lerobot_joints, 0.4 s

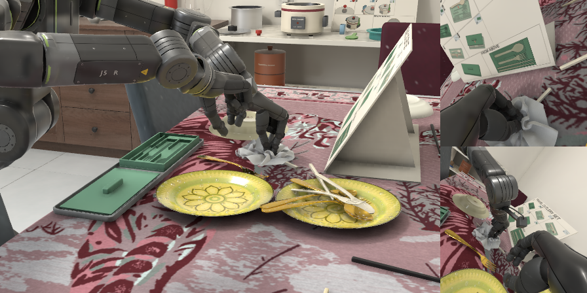R joints 65 80 -68 114 112 -32 -37, 461 -253 888, 21 27 -94, 57 75 34, 19, tips 15 30 125, 24 64 126, 6 64 125, -10 40 66, -22 39 60. L joints 78 1 -91 75 36 -89 98, 551 -56 770, 0 0 -100, -94 -35 0, 0, tips 15 -41 125, 24 -50 126, 3 -46 125, -10 -43 56, -22 -42 51. Torso joints 227. Base. Camera 479 -1302 1197, -3 95 -32, 100 3 -1
{"right_j1.pos": 65.0, "right_j2.pos": 79.6, "right_j3.pos": -68.2, "right_j4.pos": 114.0, "right_j5.pos": 111.8, "right_j6.pos": -32.3, "right_j7.pos": -36.9, "right_grip.pos": 19, "right_thumb_x.pos": 15.0, "right_thumb_y.pos": 30.0, "right_thumb_z.pos": 124.6, "right_index_x.pos": 23.6, "right_index_y.pos": 63.7, "right_index_z.pos": 125.6, "right_middle_x.pos": 6.3, "right_middle_y.pos": 63.6, "right_middle_z.pos": 125.4, "right_ring_x.pos": -9.7, "right_ring_y.pos": 40.3, "right_ring_z.pos": 66.2, "right_little_x.pos": -21.6, "right_little_y.pos": 38.8, "right_little_z.pos": 59.9, "left_j1.pos": 78.3, "left_j2.pos": 1.1, "left_j3.pos": -91.1, "left_j4.pos": 75.3, "left_j5.pos": 36.5, "left_j6.pos": -88.8, "left_j7.pos": 98.1, "left_grip.pos": 0, "left_thumb_x.pos": 15.1, "left_thumb_y.pos": -41.0, "left_thumb_z.pos": 125.0, "left_index_x.pos": 24.5, "left_index_y.pos": -50.4, "left_index_z.pos": 125.8, "left_middle_x.pos": 3.1, "left_middle_y.pos": -46.0, "left_middle_z.pos": 125.1, "left_ring_x.pos": -10.4, "left_ring_y.pos": -42.6, "left_ring_z.pos": 56.1, "left_little_x.pos": -21.9, "left_little_y.pos": -42.0, "left_little_z.pos": 50.9, "t1.pos": 227.0, "forward.pos": 0.0, "left.pos": 0.0, "turn_left.pos": 0.0}

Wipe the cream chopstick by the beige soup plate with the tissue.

{"right_j1.pos": 65.0, "right_j2.pos": 79.6, "right_j3.pos": -68.2, "right_j4.pos": 114.0, "right_j5.pos": 111.9, "right_j6.pos": -32.3, "right_j7.pos": -36.9, "right_grip.pos": 20, "right_thumb_x.pos": 15.2, "right_thumb_y.pos": 29.2, "right_thumb_z.pos": 124.1, "right_index_x.pos": 23.6, "right_index_y.pos": 63.5, "right_index_z.pos": 125.4, "right_middle_x.pos": 6.3, "right_middle_y.pos": 64.0, "right_middle_z.pos": 125.3, "right_ring_x.pos": -9.8, "right_ring_y.pos": 40.4, "right_ring_z.pos": 66.6, "right_little_x.pos": -21.3, "right_little_y.pos": 39.3, "right_little_z.pos": 59.8, "left_j1.pos": 78.3, "left_j2.pos": -4.2, "left_j3.pos": -90.5, "left_j4.pos": 66.6, "left_j5.pos": 36.4, "left_j6.pos": -86.4, "left_j7.pos": 95.6, "left_grip.pos": 0, "left_thumb_x.pos": 17.2, "left_thumb_y.pos": -60.3, "left_thumb_z.pos": 117.5, "left_index_x.pos": 21.2, "left_index_y.pos": -41.2, "left_index_z.pos": 122.2, "left_middle_x.pos": 4.8, "left_middle_y.pos": -39.2, "left_middle_z.pos": 121.0, "left_ring_x.pos": -10.1, "left_ring_y.pos": -42.2, "left_ring_z.pos": 56.2, "left_little_x.pos": -21.4, "left_little_y.pos": -41.7, "left_little_z.pos": 50.4, "t1.pos": 226.9, "forward.pos": 0.0, "left.pos": -0.1, "turn_left.pos": 0.0}
